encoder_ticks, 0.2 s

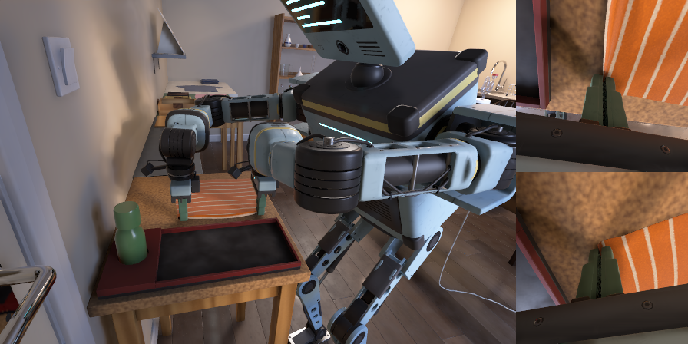R joints 111 38 -86 99 81 -90 79, 528 -182 13, 0 -1 -100, -31 -95 1, 2. L joints 121 -7 -100 103 88 -80 91, 323 -116 13, 0 -1 -100, -32 -95 1, 2. Torso joints 345. Base. Camera 679 437 440, -47 -77 -42, -86 50 6
3315,2479,1070,3173,2974,1030,2942,2,3429,1964,915,3217,3050,1135,3088,2,345,0,0,2048

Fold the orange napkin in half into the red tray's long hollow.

3322,2477,1077,3175,2983,1022,2944,0,3438,1969,924,3221,3059,1124,3087,0,345,0,0,2048
